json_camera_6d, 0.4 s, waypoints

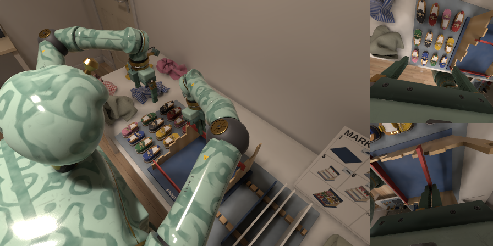R 66 29 787, 19 77 60, 75 -51 41, 5. L -155 -124 797, 2 65 76, 66 56 -50, 110. Base. Camera 799, -2 -65 -76
{"right": {"position": [0.066, 0.029, 0.787], "rotation": [-0.628, -0.373, 0.683, 0.754, -0.510, 0.414], "gripper": 0.005}, "left": {"position": [-0.155, -0.124, 0.797], "rotation": [0.750, -0.513, 0.417, 0.661, 0.563, -0.497], "gripper": 0.110}, "base": [0.000, 0.000, 0.000]}

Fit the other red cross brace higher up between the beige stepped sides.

{"right": {"position": [0.067, 0.032, 0.791], "rotation": [-0.628, -0.373, 0.683, 0.754, -0.510, 0.415], "gripper": 0.000}, "left": {"position": [-0.155, -0.124, 0.797], "rotation": [0.750, -0.511, 0.419, 0.661, 0.560, -0.500], "gripper": 0.110}, "base": [0.000, 0.000, 0.000]}
